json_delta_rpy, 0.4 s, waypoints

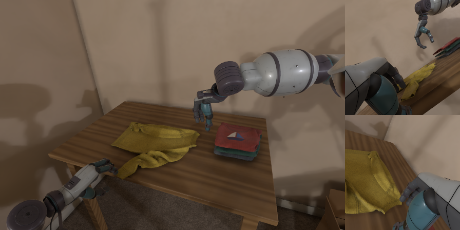R 737 -55 151, 0 0 -100, 100 4 0, 54, tips 21 21 153, 30 95 155, 6 95 155. L 672 359 28, 48 -51 -71, -48 52 -70, 46, tips 22 -24 153, 30 -91 154, 6 -91 154. Base. Camera 139 238 551, 85 -23 -48, -29 -96 -5

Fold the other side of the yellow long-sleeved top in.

{"right": {"position": {"x": 0.1, "y": -0.1, "z": -0.2}, "rotation": {"roll": 0.5, "pitch": 0.2, "yaw": 0.5}, "thumb": {"thumb_x": 0.2, "thumb_y": 0.6, "thumb_z": 0.0}, "index": {"index_x": 0.0, "index_y": -0.4, "index_z": 0.0}, "middle": {"middle_x": -0.8, "middle_y": 0.7, "middle_z": 0.8}}, "left": {"position": {"x": 33.1, "y": -26.7, "z": -16.8}, "rotation": {"roll": 0.0, "pitch": 0.1, "yaw": -1.9}, "grip": 0.38, "thumb": {"thumb_x": 0.2, "thumb_y": -0.2, "thumb_z": 0.0}, "index": {"index_x": -0.5, "index_y": 0.3, "index_z": 0.0}, "middle": {"middle_x": -0.1, "middle_y": -0.5, "middle_z": 0.1}}, "base": {"forward": 0.0, "left": 0.1, "turn_left": 0.0}}
